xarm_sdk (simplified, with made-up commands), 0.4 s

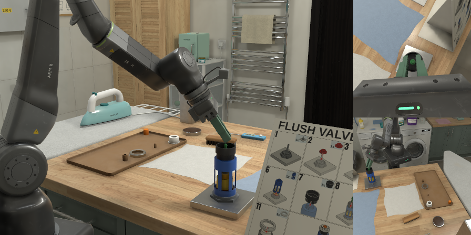R 400 -398 1057, 15 -53 -84, -96 -27 0, 17. Base. Camera -639 -662 1395, 90 35 -26, 36 -93 -1
arm.set_servo_cartesian([399.9, -398.4, 1056.8, -179.9, -33.3, -74.7])
arm.set_gripper_position(128)
base.move(0.0, 0.0, 0.0)

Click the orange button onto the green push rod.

arm.set_servo_cartesian([401.6, -397.5, 1065.0, -180.0, -33.2, -74.7])
base.move(-0.3, -0.1, 0.0)
